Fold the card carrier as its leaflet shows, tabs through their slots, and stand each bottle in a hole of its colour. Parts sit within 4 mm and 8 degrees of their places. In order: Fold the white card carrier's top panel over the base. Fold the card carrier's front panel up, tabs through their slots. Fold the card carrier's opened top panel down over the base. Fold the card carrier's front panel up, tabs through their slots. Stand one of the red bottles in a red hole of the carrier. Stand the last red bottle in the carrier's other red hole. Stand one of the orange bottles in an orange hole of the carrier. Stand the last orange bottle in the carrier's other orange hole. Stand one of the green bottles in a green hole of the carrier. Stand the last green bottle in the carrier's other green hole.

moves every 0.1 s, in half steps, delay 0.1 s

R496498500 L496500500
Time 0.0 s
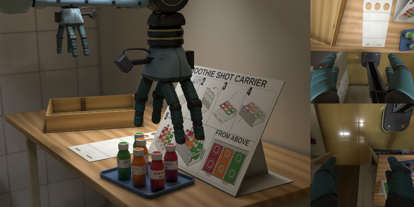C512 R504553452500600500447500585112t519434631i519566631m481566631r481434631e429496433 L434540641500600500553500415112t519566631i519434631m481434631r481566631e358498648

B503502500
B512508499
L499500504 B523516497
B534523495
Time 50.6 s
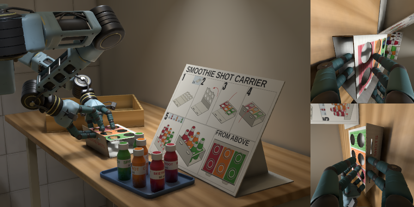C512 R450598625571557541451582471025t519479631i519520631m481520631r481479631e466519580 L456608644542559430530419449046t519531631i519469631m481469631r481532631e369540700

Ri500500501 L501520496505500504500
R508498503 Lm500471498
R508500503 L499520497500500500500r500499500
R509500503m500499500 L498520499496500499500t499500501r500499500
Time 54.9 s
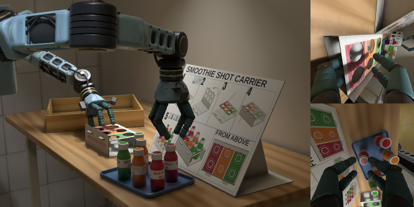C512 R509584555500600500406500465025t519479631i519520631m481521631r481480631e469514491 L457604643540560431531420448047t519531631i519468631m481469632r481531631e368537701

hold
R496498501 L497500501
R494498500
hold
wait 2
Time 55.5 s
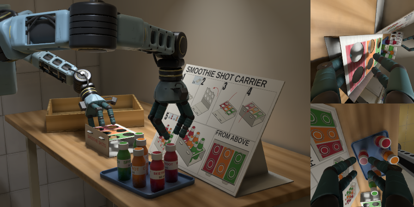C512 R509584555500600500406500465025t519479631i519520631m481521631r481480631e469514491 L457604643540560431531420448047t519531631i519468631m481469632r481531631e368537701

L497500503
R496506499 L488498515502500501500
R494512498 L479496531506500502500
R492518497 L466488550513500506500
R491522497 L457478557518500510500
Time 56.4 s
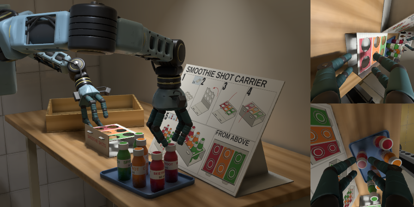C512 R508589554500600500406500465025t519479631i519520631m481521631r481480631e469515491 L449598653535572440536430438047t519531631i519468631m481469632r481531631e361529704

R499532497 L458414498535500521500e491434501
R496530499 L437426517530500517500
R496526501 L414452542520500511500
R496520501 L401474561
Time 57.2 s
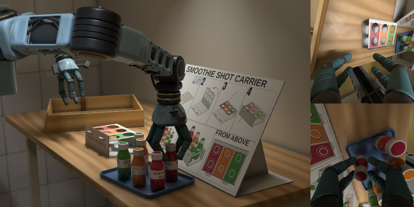C512 R507599554500600500406500465025t519479631i519520631m481521631r481480631e471517492 L427581664525588460545453424047t519531631i519468631m481469632r481531631e340519702

R499502497 L464500526
hold
L492500504
hold
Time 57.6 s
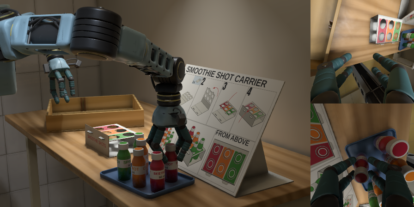C512 R507599554500600500406500465025t519479631i519520631m481521631r481480631e471517492 L420582670524588459545453424047t519531631i519468631m481469632r481531631e331521700

hold
hold
Rt500504500i500496500m500495500r500506499
hold
Rt500504500i500496500
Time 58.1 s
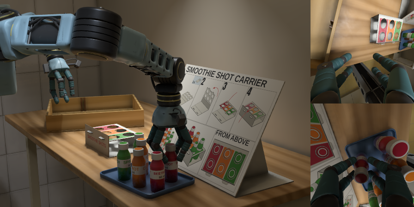C512 R507599554500600500406500465021t519481631i519519631m481519631r481482631e471517492 L420582670524588459545453424047t519531631i519468631m481469632r481531631e331521699

Rt500504500i500496500m500495500r500505500
Rt500504500i500501500m500495500r500499500
R498500499t500501499i500498499m500498499r500502499
Rt500504498i500491497m500492497r500509497
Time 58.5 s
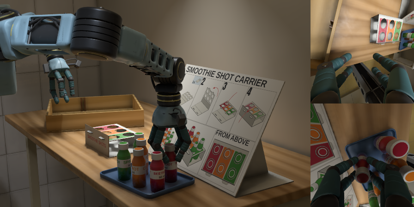C512 R507599554500600500406500465017t519485631i519517631m481515632r481484631e471517492 L420582670524588459545453424047t519531631i519468631m481469632r481531631e331521699

Rt500508496i500485494m500487494r500516494
R498488499t500510496i500484494m500485493r500516493
R498466499m500486494
R498434499
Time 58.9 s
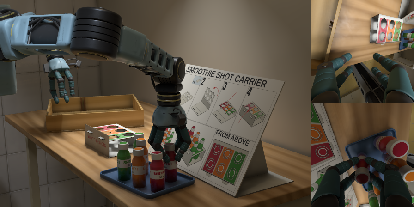C512 R507598554500600500406500466012t519486630i519514630m481513630r481487630e470517492 L420582670524588459545453424047t519531631i519468631m481469632r481531631e331521699

R498402499r500513495
R495380509500498500500
R487372525
R474390552500496500500
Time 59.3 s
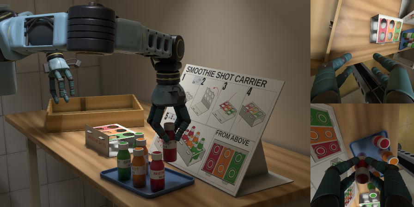C512 R507583555500600500406500465012t519486630i519514630m481513630r481487630e469515490 L420582670524588459545453424047t519531631i519468631m481469632r481531631e331521699

R458426585500496500500
R447460613500494500500
R438484625499494502500e549464591
R436494630500492500500e548468601
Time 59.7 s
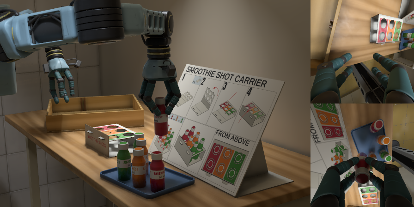C512 R500571571500600500407500462012t519486630i519514630m481513630r481487630e474509499 L420582670524588460545453424047t519531631i519468631m481469632r481531631e331521700

R434498630500492500500e543470610
R434500630502492501500e536476616
R434502630502494501500e529480620
R436500632502494501500e521486630
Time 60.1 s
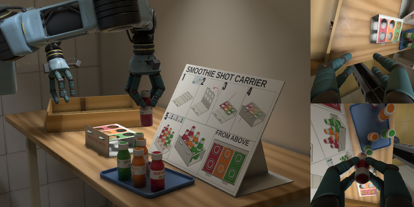C512 R489571593500600499409500458012t519486630i519514630m481513630r481487630e481504518 L420582670524588460545453424047t519531631i519468631m481469632r481531631e331521699

R436500632502494501500e512490631
R436500632502492501500e501492632
R434500632502492501500
R434500630503492499500
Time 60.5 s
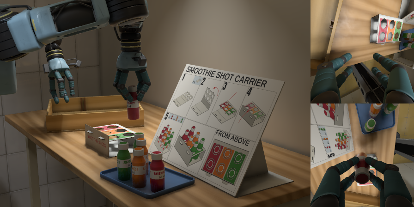C512 R480571612500600499411499455012t519486630i519514630m481513630r481487630e482503534 L420582670524588460545453424047t519531631i519468631m481469632r481531631e331521699

R434500630503492499500
R436500630504494499500
R437502628504494501500
R443514616504494501500
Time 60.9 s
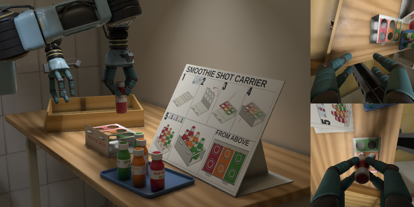C512 R470571634500600499413500452012t519486630i519514630m481513630r481487630e478503556 L420582670524588460545453424047t519531631i519468631m481469632r481531631e331521699

R453536594503494499500
R467554565503496499500
R482560534t499507498r501514494
R494550513
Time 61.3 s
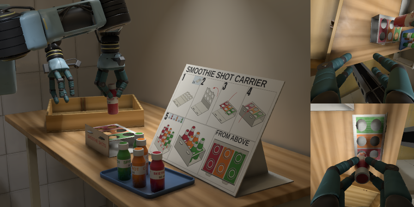C512 R463577649500600499414499449012t519486630i519514630m481513630r481487630e471508573 L419582670524588459545453424047t519531631i519468631m481469632r481531631e331521699

R498532499
R499514497
hold
hold
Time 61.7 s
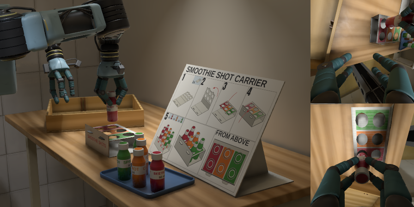C512 R462583650500600500414500449012t519486630i519514630m481513630r481487630e470512575 L420582670524588459545453424047t519531631i519468631m481469632r481531631e331521699

hold
hold
hold
R500498494
R501496492
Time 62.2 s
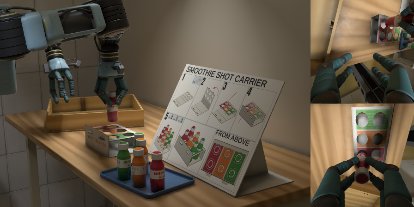C512 R462583650500600500414500449012t519486630i519514630m481513630r481487630e470512575 L420582670524588459545453424047t519531631i519468631m481469632r481531631e331521699

hold
hold
Ri501487495m501488495r501514494
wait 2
R499512497
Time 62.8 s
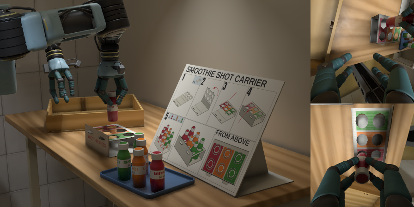C512 R463582650500600500414500449012t519486630i519514630m481513630r481487630e470512575 L420582670524588459545453424047t519531631i519468631m481469632r481531631e331521699

R498524499498500499500
R498534499
R498536499
R499542497
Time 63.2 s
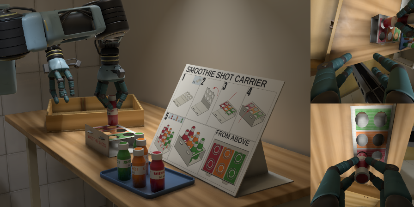C512 R463586650500600499414500449012t519486630i519514630m481513630r481487630e469513576 L420582670524588459545453424047t519531631i519468631m481469632r481531631e331521699

R498548495
R498554495
R498554495
R497544497
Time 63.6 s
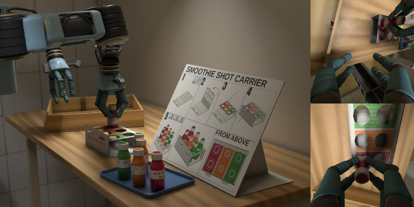C512 R462596650500600499414500449012t519486630i519514630m481513630r481487630e469519577 L420582670524588459545453424047t519531631i519468631m481469632r481531631e331521699

R499534497
hold
R499508496
hold
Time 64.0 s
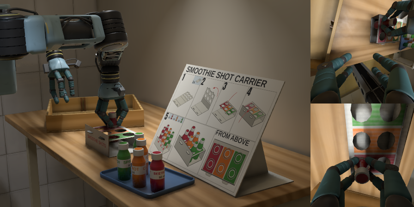C512 R462600650500600499414500449012t519486630i519514630m481513630r481487630e468521578 L420582670524588459545453424047t519531631i519468631m481469632r481531631e331521699

hold
Rt500504498i500493497m500494498r500507497
R499500497t501500500i500501500m500499500r500501500
Rt500498500i500502500m500502500r500498500
Rt500496500i500504500m500504500r500496500
hold
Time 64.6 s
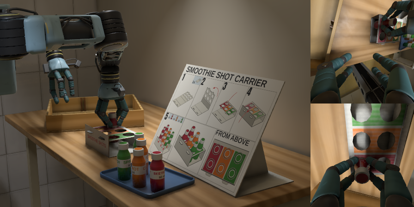C512 R462600650500600499414500449017t519484630i519517630m481515630r481485630e468521578 L419582670524588459545453424047t519531631i519468631m481469632r481531631e331521699

Ri500502500
hold
hold
R499488496
R499468496
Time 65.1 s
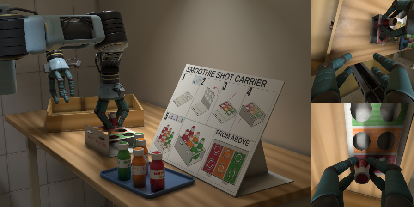C512 R462600650500600499414500449021t519481630i519519630m481517630r481482630e468521578 L420582670524588459545453424047t519531631i519468631m481469632r481531631e331521699

R499438496
R499408496m500501500r500499500
R507400475t499499500i500501500m500502500r500498500
R517418438500498500500t499499501i500501501m500503501
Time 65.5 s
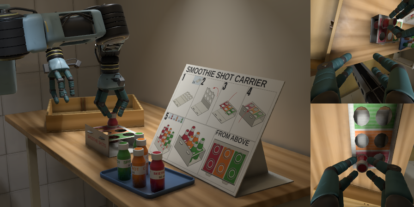C512 R462590650501600499414500449021t519481630i519519630m481517630r481482630e469517576 L420582670524588459545453424047t519531631i519468631m481469632r481531631e331521699

R529448402t500499501i500502501r500498501
R538474378500498500500t500499501e552462391
R542492366500498500500
R543500362499496502500
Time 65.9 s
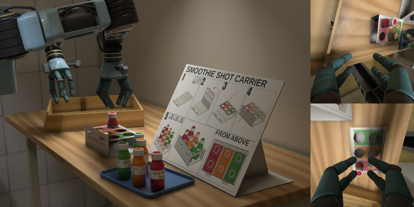C512 R467581635501600500415501448024t519480631i519520631m481520631r481480631e476509563 L420582670524588459545453424047t519531631i519468631m481469632r481531631e331521700

R541504362
R541504362
R541504362497498501500
R541504362497496501500
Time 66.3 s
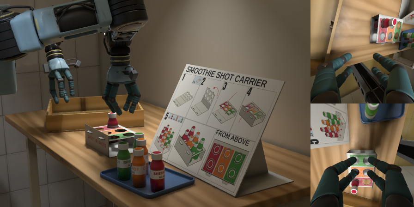C512 R474582613501600501415501447024t519480631i519520631m481520631r481480631e482506542 L420582670524588459545453424047t519531631i519468631m481469632r481531631e331521699

R541504362
R541506362e480508368
R541506362498498499500e469512369
R541504362500498500500e456518369
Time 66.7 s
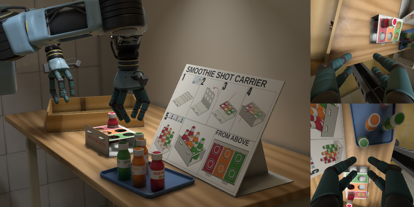C512 R482582591501600501416501445024t519480631i519520631m481520631r481480631e482507519 L420582670524588459545453424047t519531631i519468631m481469632r481531631e331521699

R540504364499496502500
R540506364
R542506364497496501500
R543506362
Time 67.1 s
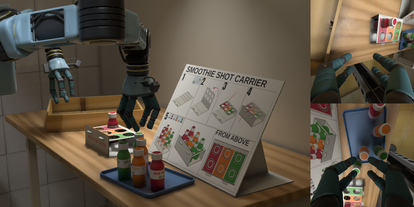C512 R489583569500600501417501444024t519480631i519520631m481520631r481480631e473511497 L420582670524588459545453424047t519531631i519468631m481469632r481531631e331521699

R540506364498496499500
R539504368
R534504383
R526504405498498499500
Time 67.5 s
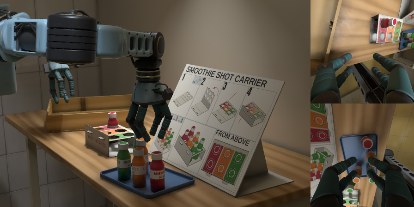C512 R497583545500600501418501442024t519480631i519520631m481520631r481480631e457520479 L420582670524588459545453424047t519531631i519468631m481469632r481531631e331521699

R518504436
R508502465
R503500484
hold
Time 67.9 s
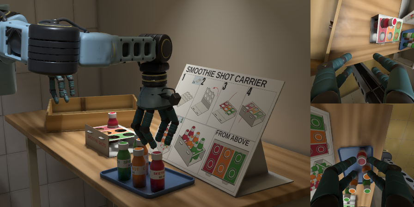C512 R499584537500600501419501442024t519480631i519520631m481520631r481480631e453522476 L420582670524588459545453424047t519531631i519468631m481469632r481531631e331521700

hold
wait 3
R497500501
R497500503
hold
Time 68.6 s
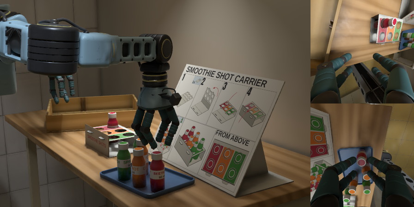C512 R499584537500600500419500442024t519480631i519520631m481520631r481480631e453522476 L420582670524588459545453424047t519531631i519468631m481469632r481531631e331521700

hold
hold
R497518501
R499538504
R499560504
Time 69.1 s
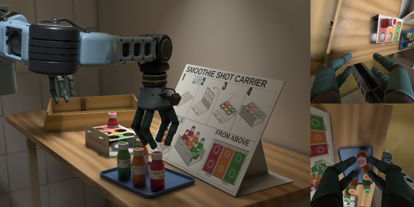C512 R499585537500600501419500442024t519480631i519520631m481520631r481480631e453522476 L420582670524588459545453424047t519531631i519468631m481469632r481531631e331521700

R499572502
R497568501500500500500
R498554499
R496532499
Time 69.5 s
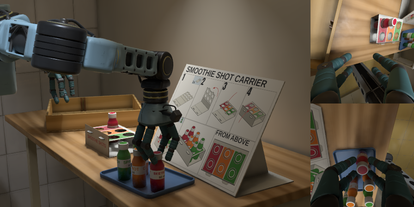C512 R499597538500600500419500442025t519480631i519520631m481520631r481480631e456522478 L420582670524588460545453424047t519531631i519468631m481469632r481531631e331521700

hold
hold
R498500499
hold
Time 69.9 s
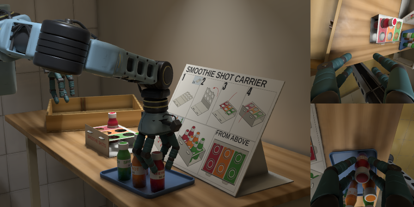C512 R499600538500600500419500442025t519480631i519520631m481520631r481480631e456522478 L420582670524588460545453424047t519531631i519468631m481469632r481531631e331521700

hold
Rt500506500i500495500m500495500r500506500
hold
Rt500506500i500495500m500494500r500506500
Rt500501500i500494500m500494500r500506500
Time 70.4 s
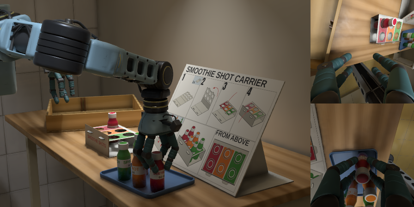C512 R499600538500600500419500442017t519484632i519517631m481516632r481484632e456522478 L420582670524588459545453424047t519531631i519468631m481469632r481531631e331521700

Rt500503499i500496499m500496499r500504499
Rt500507497i500490496m500491496r500509496
Rt500511495i500485493m500485493r500515493
Rt500511495i500484492m500484492r500516492
R498486499i500485493m500485493r500515493
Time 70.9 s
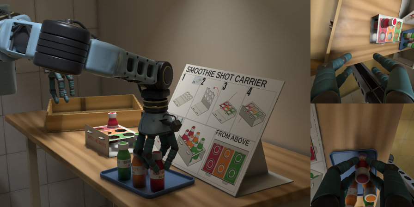C512 R499600538500600500419500442012t519486631i519514631m481514631r481486631e456522478 L420582670524588459545453424047t519531631i519468631m481469632r481531631e331521700

R498466499i500486494
R498436499t499509497m500486494
R498406499
R493384508
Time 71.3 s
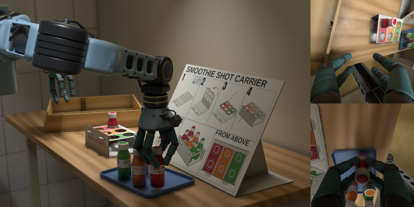C512 R499595538500600500419500442010t519487630i519514630m481513630r481487630e455522477 L420582670524588459545453424047t519531631i519468631m481469632r481531631e331521700

R488374523
R474390550
R461422584497502501500
R448458609e562456553
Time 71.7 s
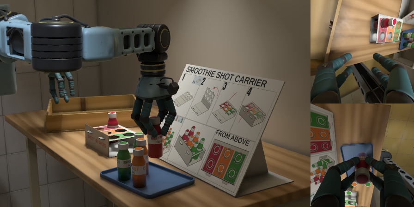C512 R498576541500600501419501442010t519487630i519514630m481513630r481487630e455520477 L420582670524588460545453424047t519531631i519468631m481469632r481531631e331521700

R441482623500504500500
R438494627500504500500
R437498628
R437500628502504501500
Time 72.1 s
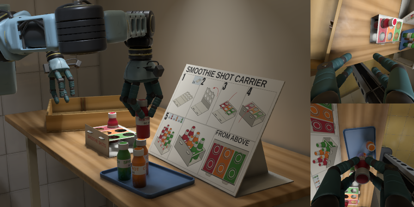C512 R489571560501600499418500443010t519487630i519514630m481513630r481487630e466513487 L420582670524588460545453424047t519531631i519468631m481469632r481531631e331521700

R436500630
R436500630502504501500e556464627
R436500632e546464636
R436502632502504501500e535468639
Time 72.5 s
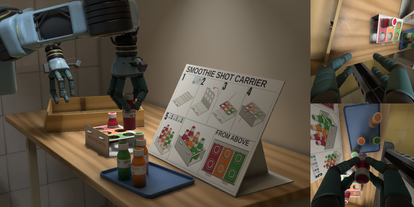C512 R478571584501600499416500445010t519487630i519514630m481513630r481487630e479505511 L420582670524588460545453424047t519531631i519468631m481469632r481531631e331521700

R436502632
R436500630
R436500630504502501500
R437500628502504501500
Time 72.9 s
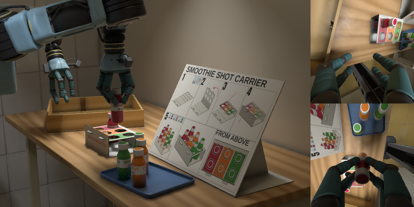C512 R470571603501600499416500446010t519487630i519514630m481513630r481487630e482502529 L420582670524588460545453424047t519531631i519468631m481469632r481531631e331521699

R436500630
R437500628502504501500
R437500628
R443514616
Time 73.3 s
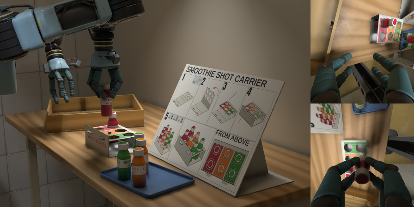C512 R460571624500600498415499448010t519487630i519514630m481513630r481487630e479502553 L420582670524588460545453424047t519531631i519468631m481469632r481531631e331521699

R454536592504502499500
R468554561 L499498496
R483562532
R492552512
